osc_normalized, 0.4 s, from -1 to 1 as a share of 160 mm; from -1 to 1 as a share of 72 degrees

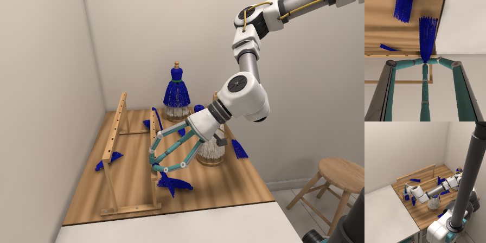R 661 -278 149, 73 -19 -66, 54 76 38, 8, tips 0 -12 199, 9 6 199, -7 4 197. Base. Camera 761 143 518, -34 -80 -49, -92 38 1

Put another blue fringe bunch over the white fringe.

[-0.073, 0.018, 0.030, 0.000, 0.000, 0.000, 1.00, 0.000, 0.000, 0.000, 0.000, 0.000, 0.000, 0.000, 0.000, 0.000, 0.000, 0.000, 0.000]
